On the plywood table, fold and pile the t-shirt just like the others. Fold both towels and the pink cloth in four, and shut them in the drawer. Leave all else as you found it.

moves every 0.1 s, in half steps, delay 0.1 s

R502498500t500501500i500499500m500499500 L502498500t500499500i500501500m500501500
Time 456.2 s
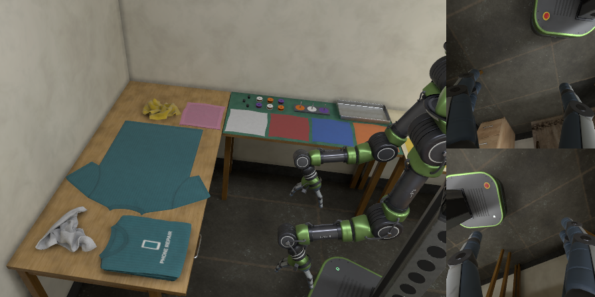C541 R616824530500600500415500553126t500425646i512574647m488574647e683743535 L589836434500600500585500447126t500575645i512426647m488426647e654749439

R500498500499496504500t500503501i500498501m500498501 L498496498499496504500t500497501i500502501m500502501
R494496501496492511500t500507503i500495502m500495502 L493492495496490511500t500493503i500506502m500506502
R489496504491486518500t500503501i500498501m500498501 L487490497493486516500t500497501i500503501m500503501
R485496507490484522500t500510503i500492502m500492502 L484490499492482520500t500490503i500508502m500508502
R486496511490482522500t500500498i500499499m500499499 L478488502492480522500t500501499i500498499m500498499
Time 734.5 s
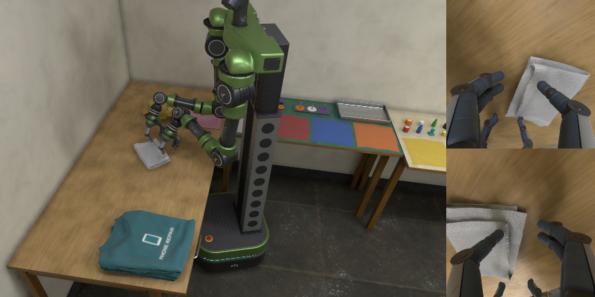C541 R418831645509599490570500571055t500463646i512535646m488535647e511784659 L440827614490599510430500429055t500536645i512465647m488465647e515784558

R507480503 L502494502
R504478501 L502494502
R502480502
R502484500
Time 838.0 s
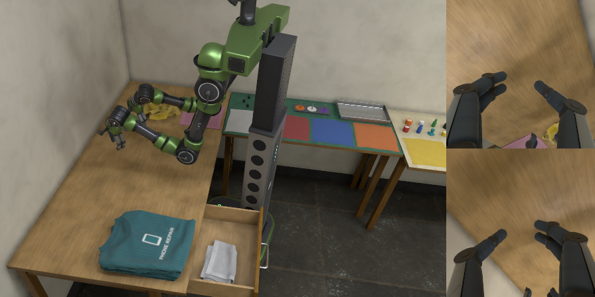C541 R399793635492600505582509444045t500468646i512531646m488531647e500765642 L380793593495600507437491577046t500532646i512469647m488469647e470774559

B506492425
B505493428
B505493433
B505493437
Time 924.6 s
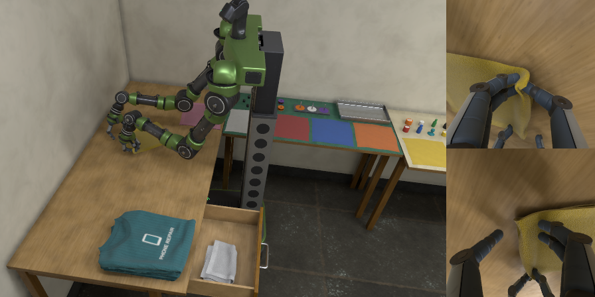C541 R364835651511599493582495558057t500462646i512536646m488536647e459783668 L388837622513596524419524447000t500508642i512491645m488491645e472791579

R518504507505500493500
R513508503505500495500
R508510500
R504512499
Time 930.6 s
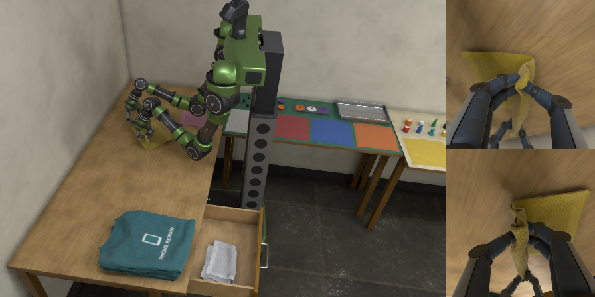C541 R387822666507598482583504556003t500490644i512510646m488510645e479794675 L407822635501597523417514445001t500509643i512490645m488491646e484795581

hold
L502498500
hold
hold
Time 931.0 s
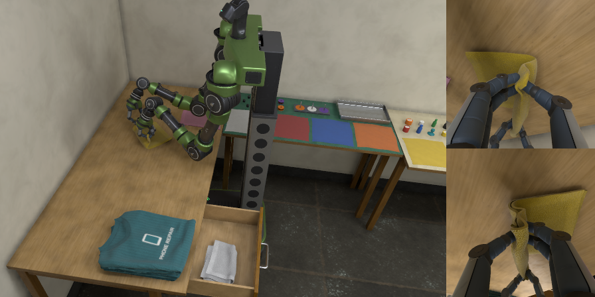C541 R387822666507598482583504555003t500490644i512510646m488510645e480794675 L408822635501597523417514445001t500509643i512490645m488491646e485795581

R507498503498500500500 L509498502
R511500506496500503500 L514498507500498502500
R517500511495500503500 L519500513501498504500
R519500513493500506500 L524500516501498504500
R522500516493500506500 L528500519501498506500
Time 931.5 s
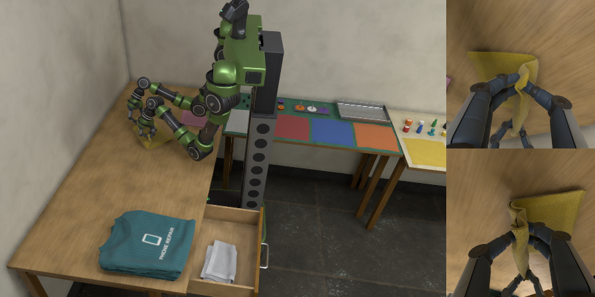C541 R389822667506598480583506555003t500490644i512510646m488510645e482795676 L410822637499597523418513445001t500509643i512490645m488491646e486795581

R524500518491500506500 L531502520499496506500
R526502519491498506500m500494498 L533504524499496506500
R529502521489498508500 L533504524499496506500
R531506522489498508500 L536506525501496506500
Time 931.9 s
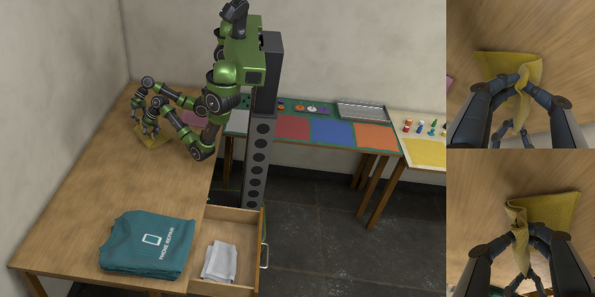C541 R392823670503597475582512555002t500490644i512510646m488510645e487796677 L414822640496597523418510443001t500509643i512491645m488491646e489796581

R531510524489500508500 L538506527501496506500
R531512522489500508500 L538510527501496506500
R531514522489500508500 L538514527501496506500
R531516520489500508500 L538516527499496506500
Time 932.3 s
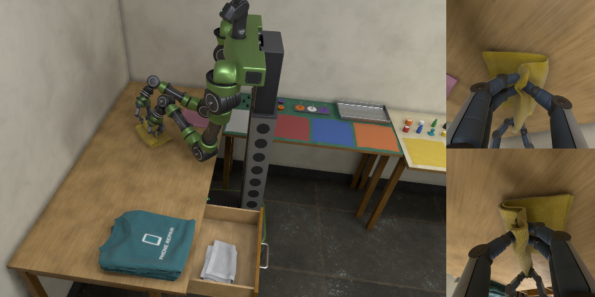C541 R397824674498595470582519555002t500490644i512510646m488509646e493798677 L420823645492597523419507441001t500509644i512491645m488491646e492797581

R529516521489500508500 L538518525499496506500
R527518521491498506500 L536518525499496506500
R526520519491498506500 L533522522501496504500
R524522516493498506500 L531522520501496504500
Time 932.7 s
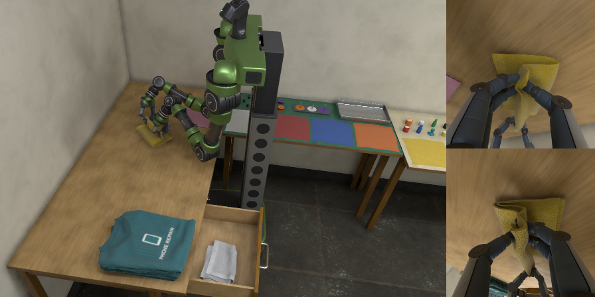C541 R401827678494593464580526554002t500490644i512510646m488509646e498799677 L425826649488597523420504440001t500509644i512491645m488491646e495797581

R521524514493500506500 L528524517501496504500
R517522511495500505500 L523524514
R514520509495500503500 L519524513
R511518506496500503500 L514522509500498502500
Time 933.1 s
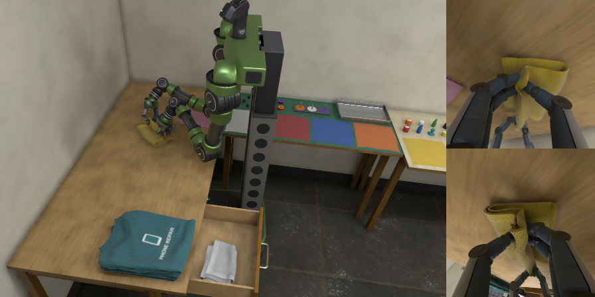C541 R404831680492591460579530553002t500490644i512510646m488509646e501800677 L429831652486596523422503438001t500509644i512491645m488491646e497798580

R509516504 L511518506
L509512502500500502500
hold
L502502500
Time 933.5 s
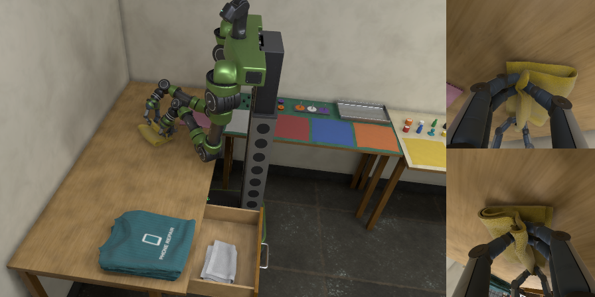C541 R405833681491591459579531553002t500490644i512510646m488510646e502800676 L431833654485596523422502438001t500509644i512491645m488491646e497798580

Rt500509496i500493497m500492497
R500500498t500511495i500491496m500491496
Rt500513494i500489496m500489495
Rt500515492i500488494m500487494
Rt500517491i500486494m500486493
Rt500519490i500485493m500484493
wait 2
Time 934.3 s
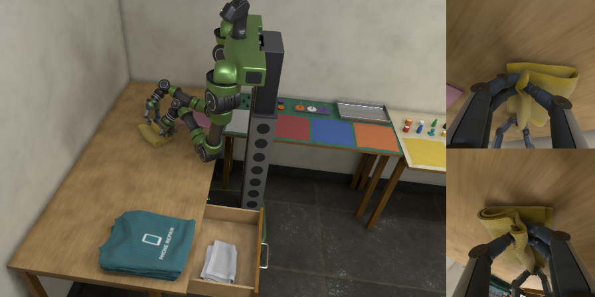C541 R405834681491591459579531553001t500491643i512509645m488508645e502800677 L431834654485596523422502438001t500509644i512491645m488491646e497798580

hold
R502500500
R504500499502498498500t500517492i500487494m500487494 L504500499502500498500t500494498i500505499m500505498
R508498500505498493500t500506497i500496498m500496498 L506498501504502497500t500500499i500501500m500500499
R509498502508496490500t500496501i500504501m500504500 L508498500505502495500t500505501i500496501m500495501
R509498502510496490500t500492502i500507501m500507501 L509498502507502493500t500507502i500494501m500493501
R509500502510496490500t500488502i500510501m500511501 L509498502507502493500t500510502i500491501m500491501
